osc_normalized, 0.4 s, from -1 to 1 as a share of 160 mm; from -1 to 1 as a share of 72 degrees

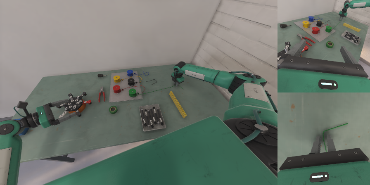R 594 -571 14, 3 -20 -98, -99 -12 0, 20. L 510 249 189, 39 -87 -30, -91 -41 1, 110. Base. Head -20 50. Camera 125 -26 643, 60 -22 -77, -34 -94 0

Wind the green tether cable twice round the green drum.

[0.000, 0.001, -0.002, -0.001, -0.002, 0.000, 1.00, 0.002, 0.001, -0.001, 0.000, 0.000, 0.000, -1.00, -0.001, 0.000, -0.001, 0.000, 0.000]
